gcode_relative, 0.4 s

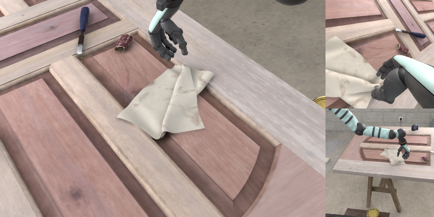R 520 99 865, -44 -21 -88, 78 40 -48, 37, tips 15 21 125, 23 73 126, 5 73 125, -13 74 122, -34 74 109. Base. Camera -337 616 1563, 66 -35 -66, -54 -84 -9

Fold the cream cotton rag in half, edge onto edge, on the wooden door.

G91 G1 X-55.7 Y23.0 Z11.5 A5.4 B-8.1 C8.6 S44.2
